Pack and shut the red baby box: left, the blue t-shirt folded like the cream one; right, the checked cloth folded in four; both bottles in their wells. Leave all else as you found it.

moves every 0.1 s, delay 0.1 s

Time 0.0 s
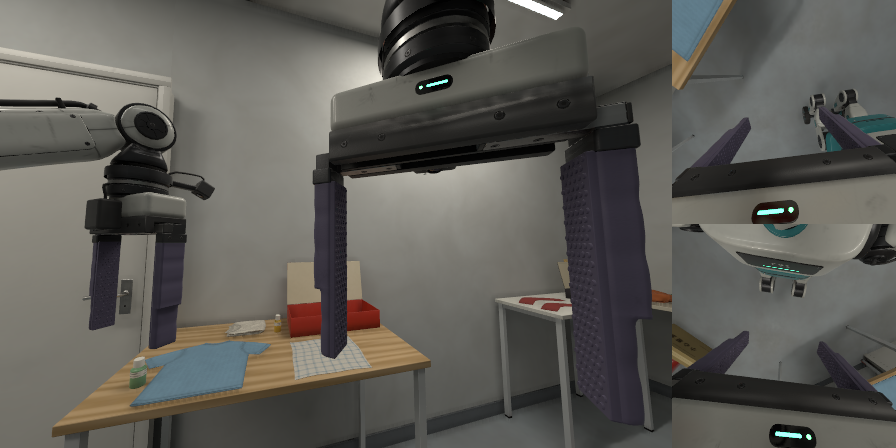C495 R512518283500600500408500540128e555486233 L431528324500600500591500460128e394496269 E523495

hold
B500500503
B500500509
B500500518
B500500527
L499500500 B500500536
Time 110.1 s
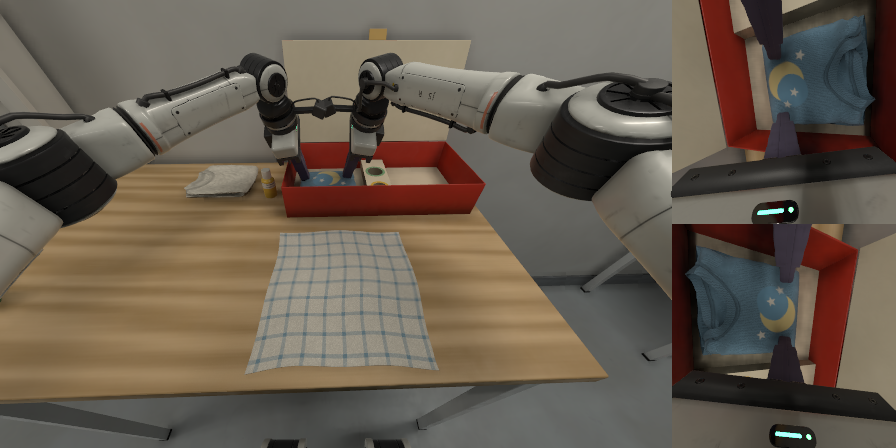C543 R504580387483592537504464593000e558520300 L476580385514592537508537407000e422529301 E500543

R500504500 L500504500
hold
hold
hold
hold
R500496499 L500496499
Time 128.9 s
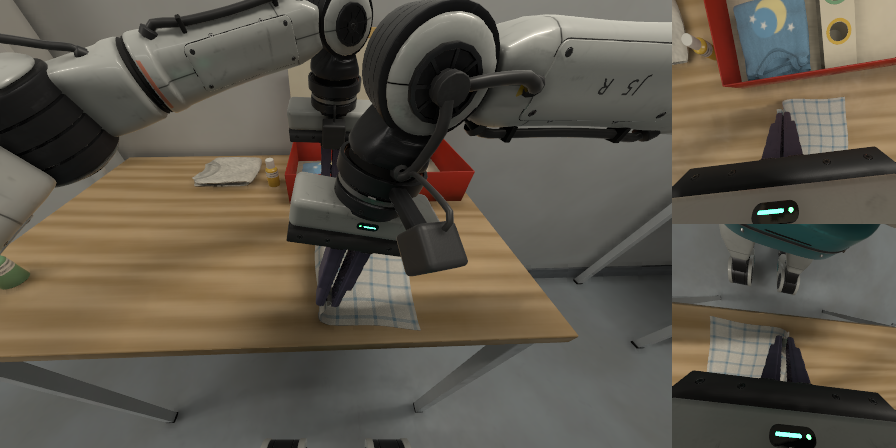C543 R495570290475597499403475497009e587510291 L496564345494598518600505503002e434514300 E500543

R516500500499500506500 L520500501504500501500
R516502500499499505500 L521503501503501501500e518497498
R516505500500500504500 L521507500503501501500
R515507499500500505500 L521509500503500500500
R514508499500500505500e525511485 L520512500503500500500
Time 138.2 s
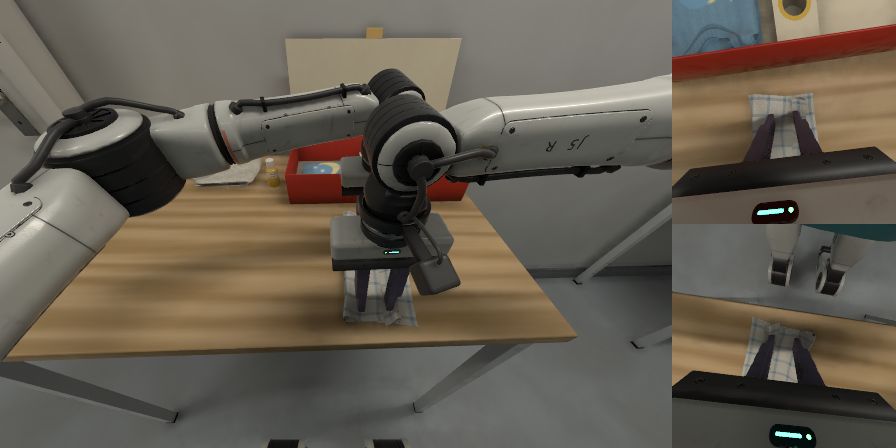C543 R513584295503600500400503497038e586513293 L516584341502598521600497503039e444525301 E500543

R503502500500500500505 L503502500500500500505
R504502500 L504502500e503497499
R504502500500500500505 L504502500500500500505
R504502500 L504502500
R504502500500500499505 L503502500500500499504
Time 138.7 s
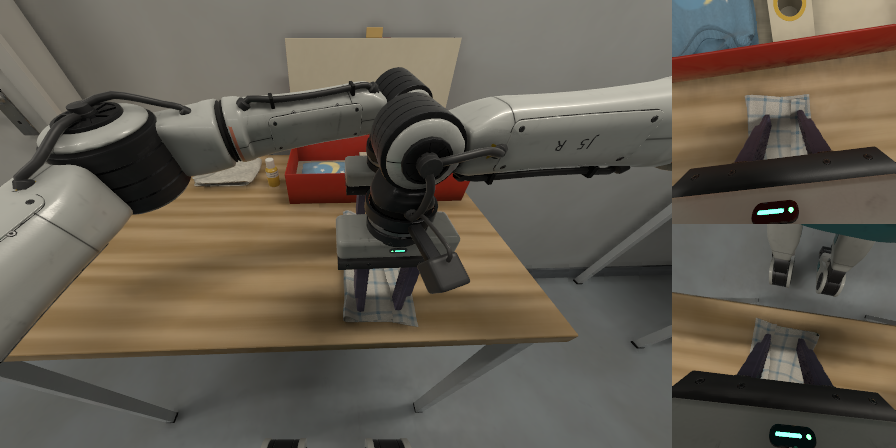C543 R514584295502600500400502497048e588513292 L518584341502598521600497503049e446523301 E500543

R504502501 L504502500
R504502501500500499505 L504502500500500500505
R505502500 L504502500
R504502500500500499505 L503502500500500499505
R504502500 L503502500
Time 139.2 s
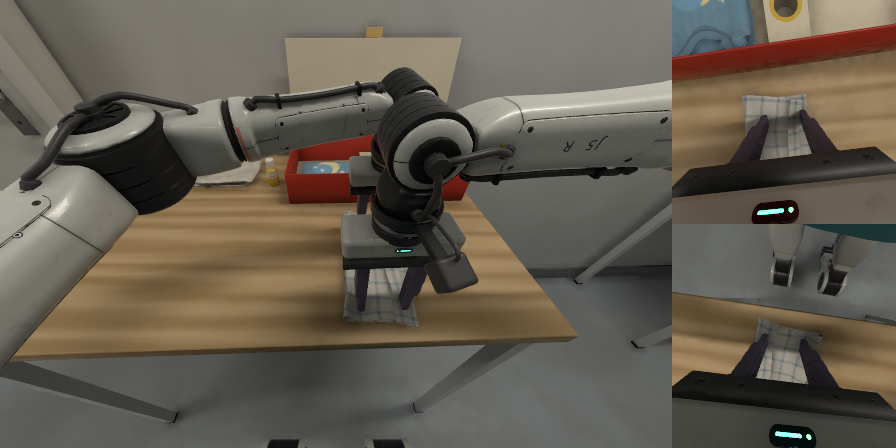C543 R516584295503600500400503497063e589514292 L519584341502598521600497503063e448524301 E500543

R504502500500500499505 L503502500499500500505
R505502500 L504502500
R504502500499500499504 L504502500500500499505
R504502500 L504501500
R504502500500500499505 L504502500500500499504
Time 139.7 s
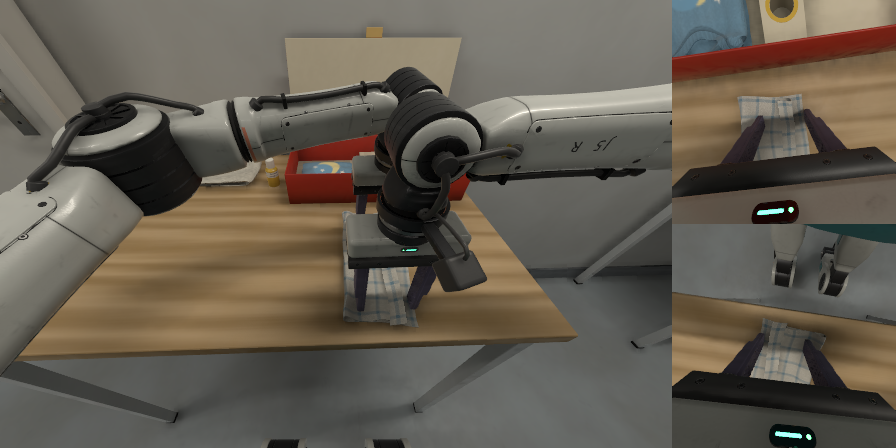C543 R517584295503600500400503497073e591514291 L521583341502598521600497503074e449524301 E500543

R504501500 L504502500
R504502500 L503502500
hold
hold
hold
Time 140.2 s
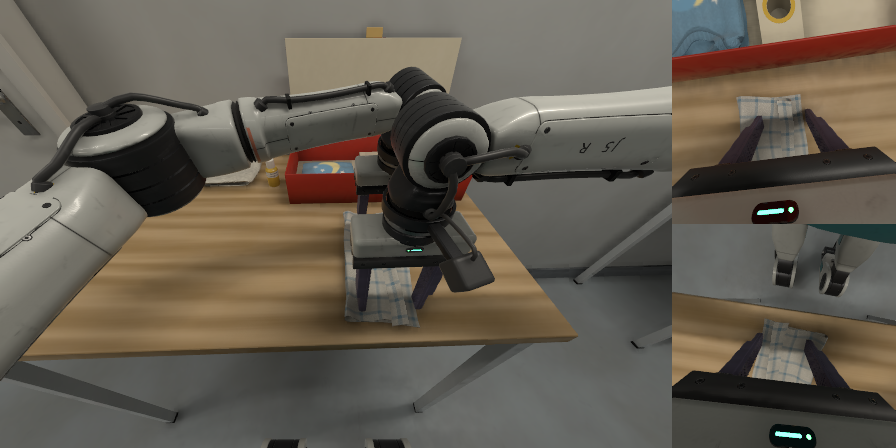C543 R518584295503600500400503497078e592514290 L522583341502598521600497503078e450524300 E500543

R501500500 L501500500
R501498500500500500497 L502499500500501500497
R501497500 L501498500
R501496500500500500496 L500496500500500500496
R500496500 L500496500
R499497501500500501494 L501497500500500501494
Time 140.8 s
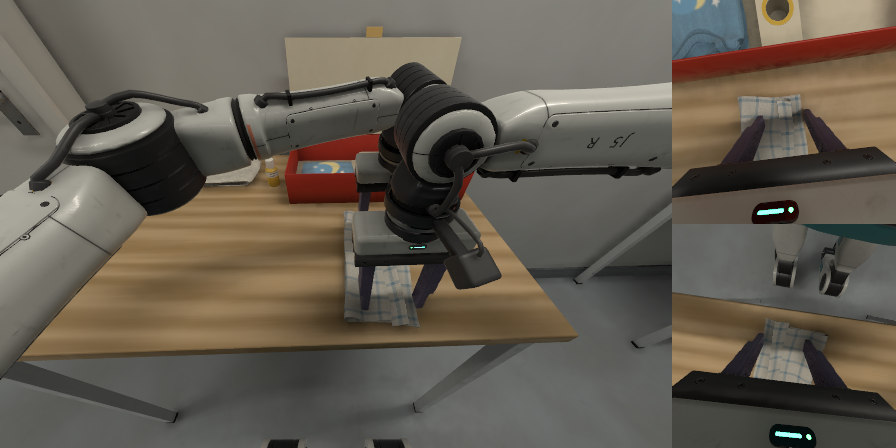C543 R519582295502600500400502498074e592513290 L522582341502598521600497503074e451523300 E500543

L499498500
R500499500500500501493 L497499500500500502493
R499499500500500501500 L495499500
R499500499500500502496 L496500500500500501496
L496500500500500501500
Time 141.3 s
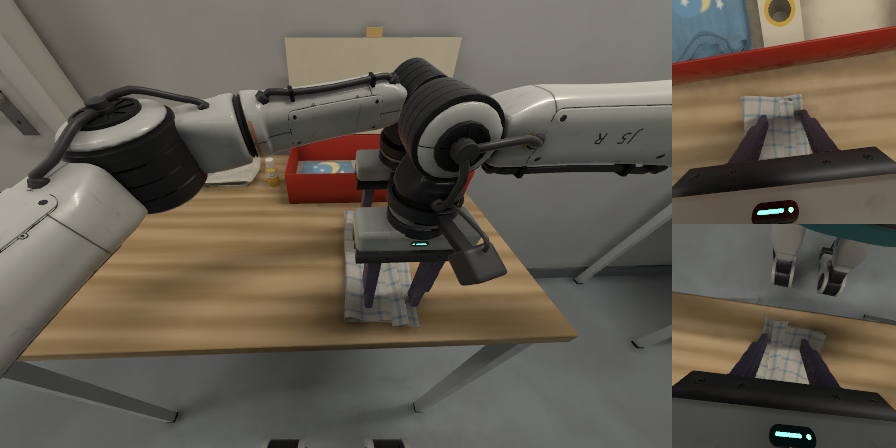C543 R518582295500600500400500497056e593514289 L521581341500598521600500503057e451522300 E500543

R500500500500500501500 L498501500
R500502500e501498499 L499502500500500501500
R500504500 L500504500
R500505500 L501505500
R500505500 L500505500
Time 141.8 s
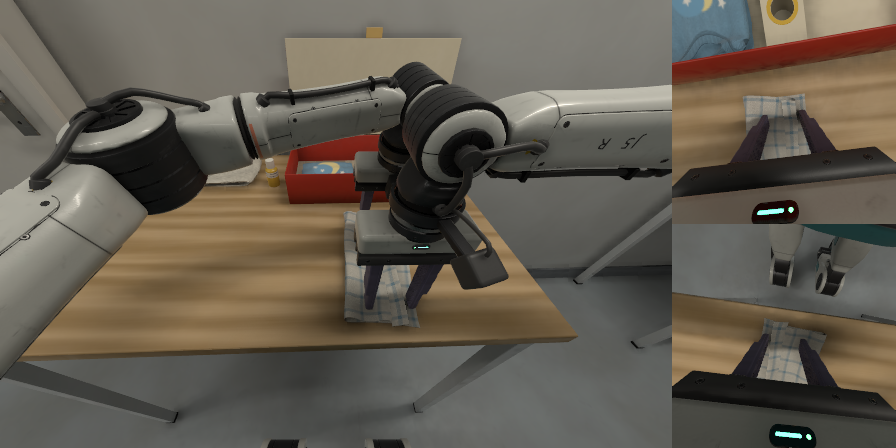C543 R518583295499600500400499497056e594514289 L520583341498598521600501503057e451523300 E500543

R500505500 L500505500
R500504500 L500504500
hold
R500502500499500500497 L500502500500500500497
R501502500 L501502500
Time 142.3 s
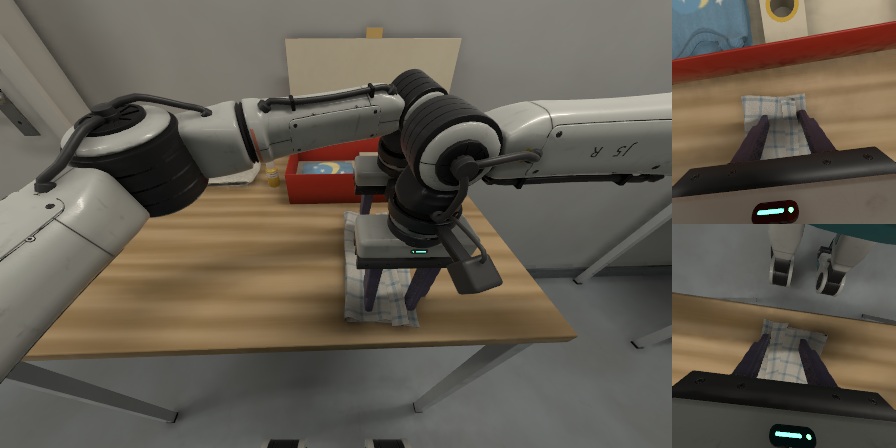C543 R518585295499600500400499497056e594515289 L520584341499598521600501503057e451524300 E500543

R502502500500500500493 L502502500499500500493
R503502500 L502502500
R503502500500500500496 L502502500500500500490
R503502500 L502502500
R503502500500500500496 L503502500500500501495
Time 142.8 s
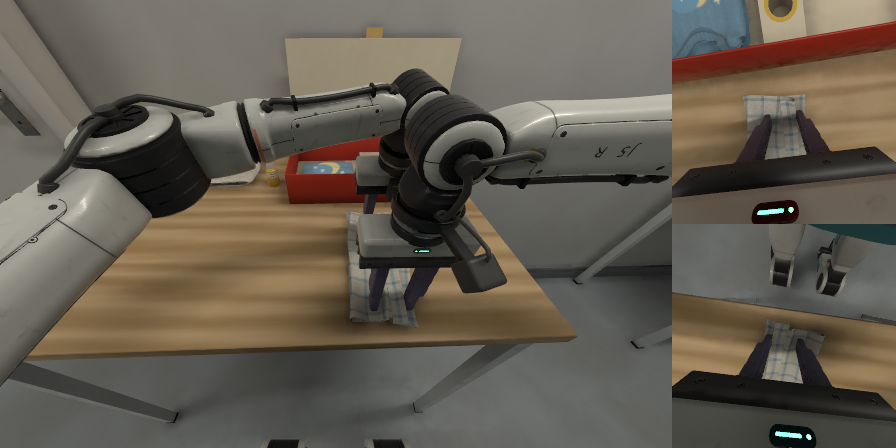C543 R519585295499600500400499497045e595515289 L521584341499598521600501503047e452524300 E500543

R503502500 L503502500
R503502500500500500497 L503502500500500500497
R503502500
R504502501500500499496 L503502500500500500496
hold
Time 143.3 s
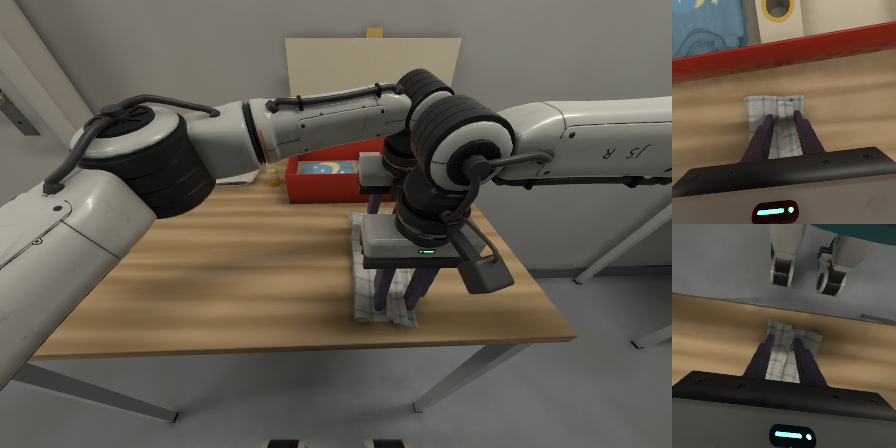C543 R520585295499600500400499497034e596515288 L522584341498598521600501503035e454524300 E500543

R503502500500500500496 L503502501500500500496
R503502500
R503502500499500500496 L502502500500500500497
R503502500 L503502500
R503502501500500499500 L503502500500500500497
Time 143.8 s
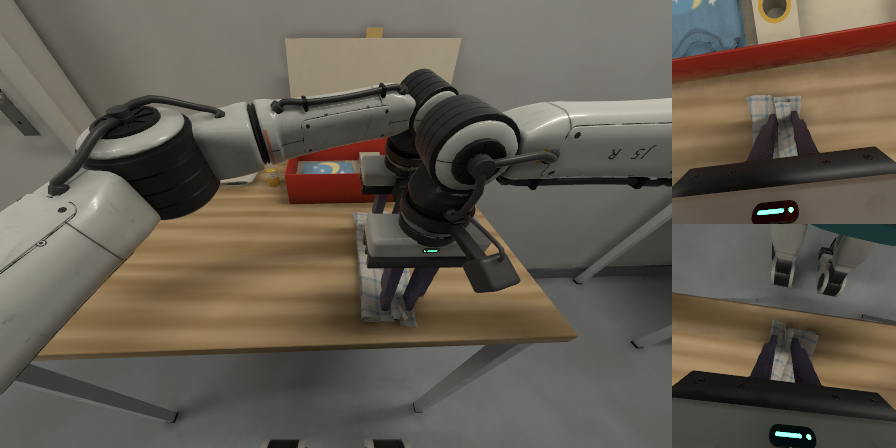C543 R521585295498600500400498497027e597516288 L523584341498598521600501503028e455524299 E500543

R503502500
R502502500
hold
hold
R502502500500500500497 L501502500
R502501500500500501495 L502502500500500500497
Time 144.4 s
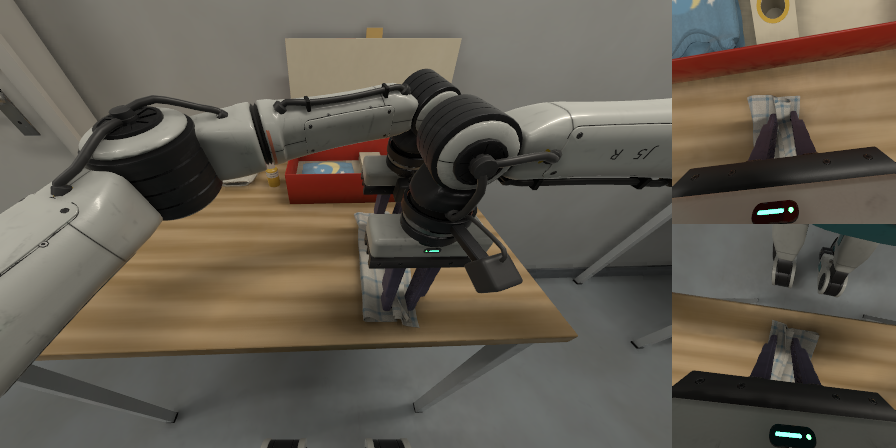C543 R522585295498600500400498497027e598516287 L524584341498598521600501503025e455524299 E500543

R502501500 L502502500500500501500
R502501501500500502504 L502502500500500501495
R502501501500500503506 L502502501500500501500
R502500500500500503506 L502502501500500501497
R502500500499500504500 L502501500500500502500
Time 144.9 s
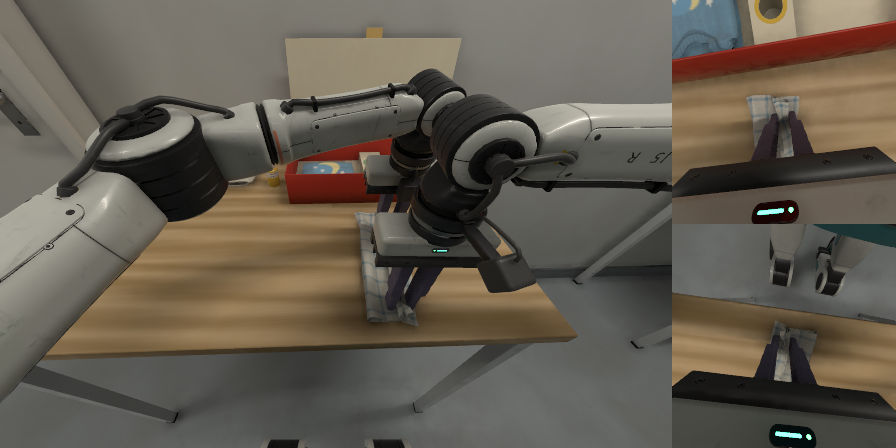C543 R522584295494600500400494497017e601517285 L525584341497598521600503503017e457524299 E500543

R502500500499500506497 L502501500500501502497
R502500500500500506500 L502501500500501502500
R502500500500500506497 L501501501500500503497
R502500500500500508500 L501501501500500503500
R502500500500500509497 L501501501500500503497
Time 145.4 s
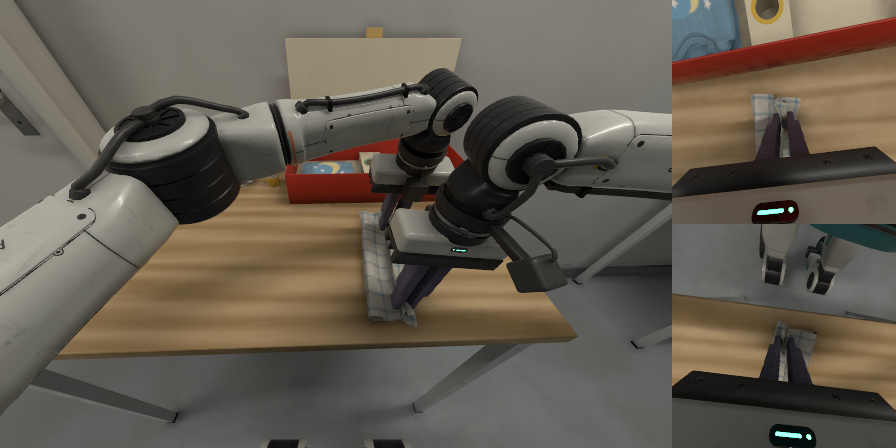C543 R523584295482598500402482497011e609521280 L525584341492598520600507503013e462523297 E500543

R501500500499500509500 L501501501500500503500
R501500500499500510500 L501501501500500502497
R502500500499500511500
R502500500499500510500
R501500500500500506500
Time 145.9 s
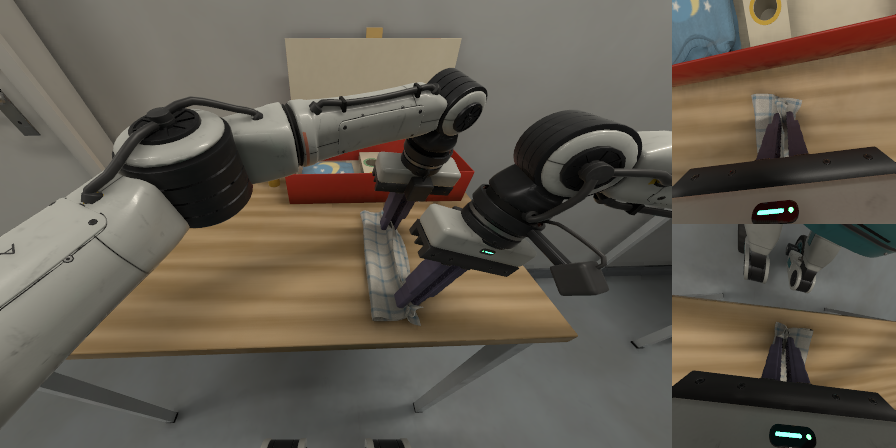C543 R524583295463593499407463498008e619527270 L526584341490597520599510503011e464523296 E500543

R501501500500500502500
R500501500
hold
R500501500500500499504 L500502501500500499503
R501502500500500494500 L501502500501500496500
